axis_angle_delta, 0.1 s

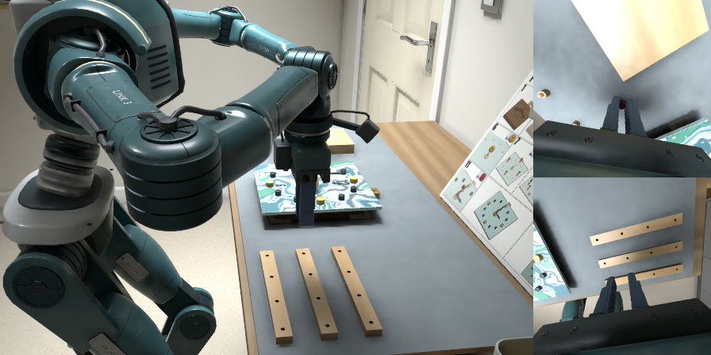R 346 -259 121, 0 1 -100, 1 -100 -1, 21. L 412 205 36, 0 1 -100, 71 -70 -1, 11. Base. Camera 218 -958 498, 9 91 -41, 99 -10 0

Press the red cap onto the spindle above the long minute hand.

right position: 0.0 0.0 0.0; gripper: 2.1
left position: -0.1 -3.0 2.1; rotation: -0.13 0.08 -0.99 2.1; gripper: 0.7
base: 0.0 0.0 0.0
